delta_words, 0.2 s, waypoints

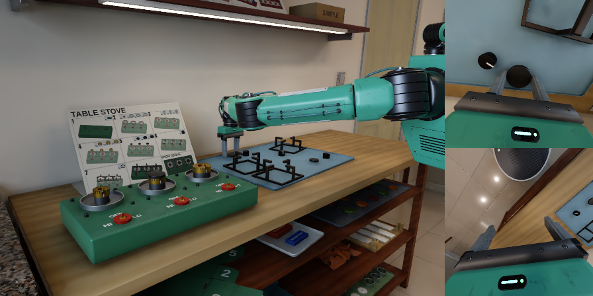R 776 86 1220, 0 100 0, -100 0 -8, 110. L 37 361 1343, 0 100 0, -77 0 -64, 54. Base. Camera 381, 0 24 97, 100 0 0

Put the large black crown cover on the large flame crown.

R right 0 L up 4 tipaway 0 close 10 B500500500
